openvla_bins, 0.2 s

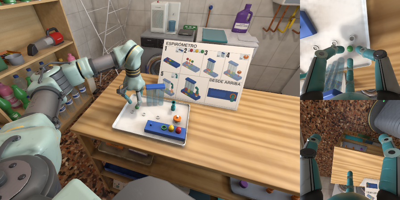R 585 215 153, 0 76 65, -84 -35 41, 142, tips 0 -82 147, 71 41 147, -71 41 147. L -69 6 686, 0 76 65, -100 -2 3, 33, tips 0 25 147, 21 -12 146, -21 -12 147. Base. Head 33 41. Camera 513, 0 -76 -65

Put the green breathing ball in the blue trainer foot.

128 128 128 128 128 128 255 128 128 128 128 128 128 128 128 128 129 133 135 128 128 128 59 128 128 128 128 128 128 128 128 128 128 128 128 128 128
